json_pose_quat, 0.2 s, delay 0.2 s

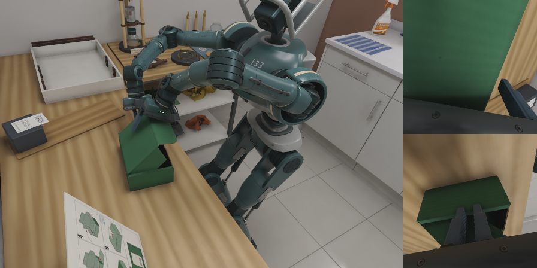R 496 -84 907, -1 45 -89, -100 -5 -1, 14. L 485 7 952, 47 0 -88, 88 2 47, 98. Base. Camera 602 814 1614, -29 -71 -64, -94 32 7
{"right": {"position": [0.496, -0.084, 0.907], "rotation": [0.164, -0.705, 0.670, 0.166], "gripper": 0.014}, "left": {"position": [0.485, 0.007, 0.952], "rotation": [0.172, 0.679, 0.693, 0.169], "gripper": 0.098}, "base": [0.000, 0.000, 0.000]}

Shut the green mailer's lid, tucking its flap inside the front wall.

{"right": {"position": [0.494, -0.085, 0.886], "rotation": [0.149, -0.707, 0.672, 0.161]}, "left": {"position": [0.451, 0.005, 1.013], "rotation": [0.163, 0.682, 0.695, 0.158]}}
